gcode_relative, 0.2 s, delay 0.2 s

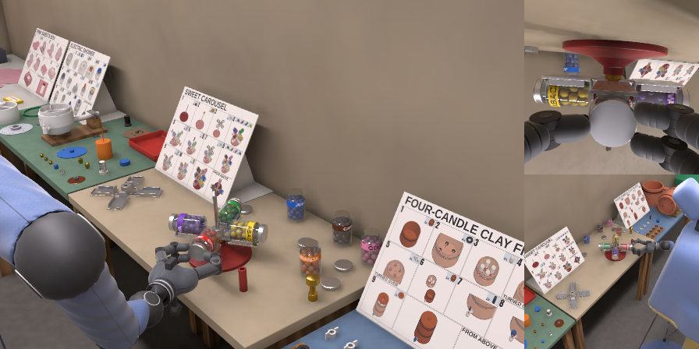R 614 -346 82, 81 59 -7, -59 81 0, 36, tips 0 -30 158, 15 28 161, -15 28 159. Base. Camera -7 -1582 899, 50 76 -41, 82 -57 -5

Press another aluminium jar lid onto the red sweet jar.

G91 G1 X0.0 Y0.0 Z0.0 A0.0 B0.0 C0.0 S49.7
M100 (thumb) 0.0 -1.5 1.1
M100 (index) 0.0 3.2 1.1
M100 (middle) 0.0 1.3 2.0
